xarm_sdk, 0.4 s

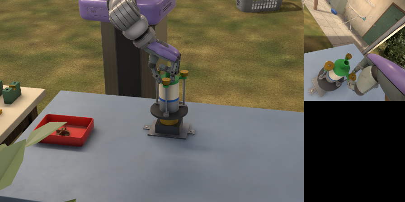R 605 409 1000, -1 -1 -100, -47 88 0, 4, tips 16 31 122, 16 65 123, 6 33 78, -8 29 71, -16 30 62. Base. Camera 1735 777 1561, -83 -30 -47, -33 94 -2
arm.set_servo_cartesian([605.0, 408.9, 1000.3, -179.8, -0.6, -151.9])
arm.set_gripper_position(34)
arm.move_thumb(15.7, 30.5, 121.8)
arm.move_index(16.0, 65.5, 122.7)
arm.move_middle(6.4, 33.0, 78.0)
arm.move_ring(-8.0, 29.1, 71.0)
arm.move_little(-16.2, 30.3, 61.5)
base.move(0.0, 0.0, 0.0)

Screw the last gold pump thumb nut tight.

arm.set_servo_cartesian([605.5, 408.4, 1000.2, -179.7, 0.0, -205.5])
arm.set_gripper_position(0)
arm.move_thumb(17.8, 48.9, 114.6)
arm.move_index(18.5, 46.2, 117.6)
arm.move_middle(6.5, 31.2, 71.6)
arm.move_ring(-7.8, 27.5, 64.9)
arm.move_little(-16.1, 30.4, 57.5)
base.move(0.1, -0.1, 0.0)
